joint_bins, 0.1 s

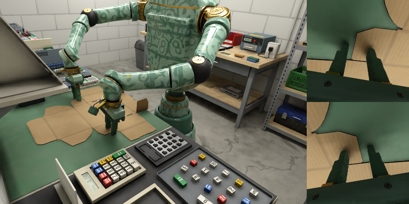R joints 91 28 -115 75 115 -66 64, 543 -169 10, 0 13 -99, -3 -99 -13, 34. L joints 71 28 -79 72 101 -90 67, 549 161 11, 0 -14 -99, -3 -99 14, 33. Torso joints 323. Base. Camera 889 765 504, -60 -65 -47, -75 66 5

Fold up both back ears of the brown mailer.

128 126 128 127 128 128 129 75 128 127 128 128 128 128 130 74 128 128 128 128
